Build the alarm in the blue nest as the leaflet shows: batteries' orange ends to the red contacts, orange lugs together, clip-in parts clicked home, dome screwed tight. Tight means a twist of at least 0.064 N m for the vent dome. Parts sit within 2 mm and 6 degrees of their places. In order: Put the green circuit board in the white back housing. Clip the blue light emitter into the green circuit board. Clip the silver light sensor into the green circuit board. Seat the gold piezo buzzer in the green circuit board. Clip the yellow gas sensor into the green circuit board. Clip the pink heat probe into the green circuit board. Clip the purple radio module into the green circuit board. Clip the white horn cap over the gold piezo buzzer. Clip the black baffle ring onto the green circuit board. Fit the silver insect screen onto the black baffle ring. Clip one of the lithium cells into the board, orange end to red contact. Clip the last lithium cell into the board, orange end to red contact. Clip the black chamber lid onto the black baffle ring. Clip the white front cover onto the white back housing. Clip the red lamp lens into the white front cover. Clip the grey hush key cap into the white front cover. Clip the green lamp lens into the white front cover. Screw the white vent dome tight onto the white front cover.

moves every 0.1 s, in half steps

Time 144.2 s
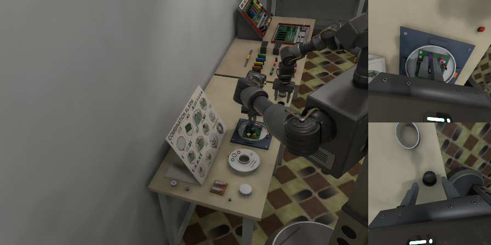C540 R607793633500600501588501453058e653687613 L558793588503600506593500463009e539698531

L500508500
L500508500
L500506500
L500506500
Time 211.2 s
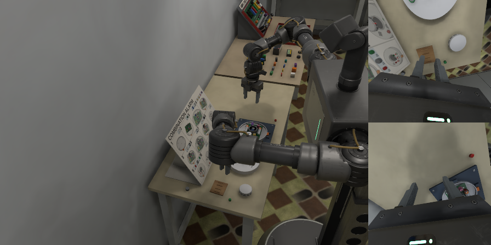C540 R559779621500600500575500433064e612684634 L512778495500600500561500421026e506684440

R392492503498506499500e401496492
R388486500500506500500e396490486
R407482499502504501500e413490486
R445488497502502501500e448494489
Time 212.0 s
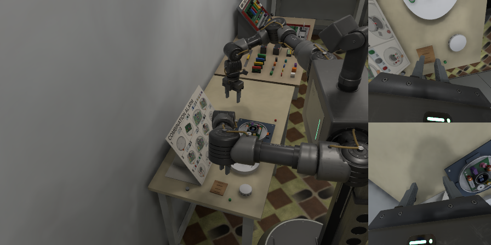C540 R535776621500600500572500430064e590682631 L512778495500600500561500421026e506684440

hold
hold
hold
R500498497
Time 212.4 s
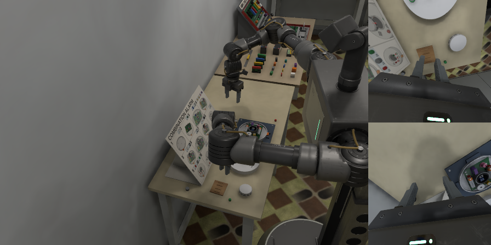C540 R535776621500600500572500430064e590682631 L511778495500600500561500421026e506684440

hold
hold
R498500499
R490502503
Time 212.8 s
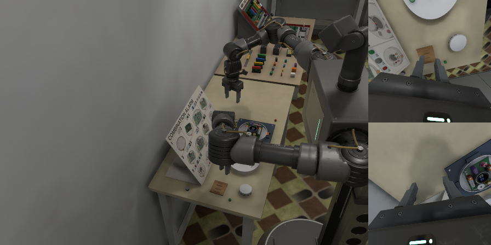C540 R534776621500600500572500430064e589682631 L511778495500600500561500421026e506684440

R478508506499500502500
R459516512498500503500
R441524516495500506500
R420532518492500507500
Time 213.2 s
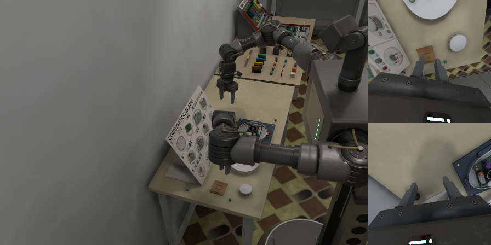C540 R525780624497600497572500430064e583684629 L511778495500600500561500421026e506684440

R405536518492502507500
R398538507493500510500
R398538497493500510500
R407534484494500508500
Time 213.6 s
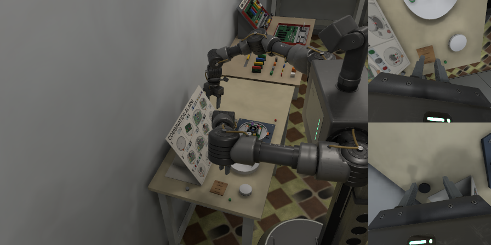C540 R505787625492599491572499430064e567690621 L511778495500600500561500421026e506684440

R419530478494500508500
R435528477495500506500
R453526483496500505500
R471520489
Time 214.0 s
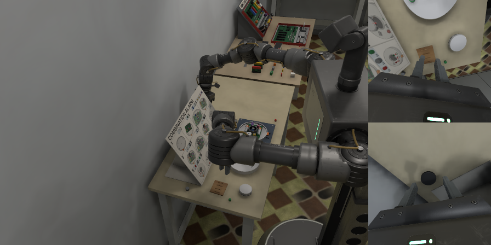C540 R493793621489599488572500430064e554696611 L511778495500600500561500421026e506684440

R486516495
R496508499
hold
hold
hold
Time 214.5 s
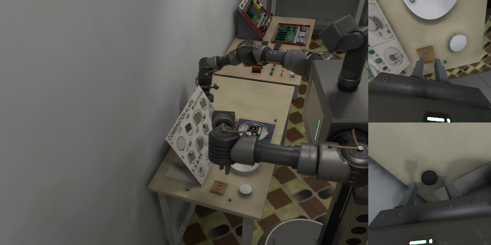C540 R492795621488599488572500430064e552698609 L511778495500600500561500421026e506684440

hold
R498506499
R497514498
R498524496
R498528499
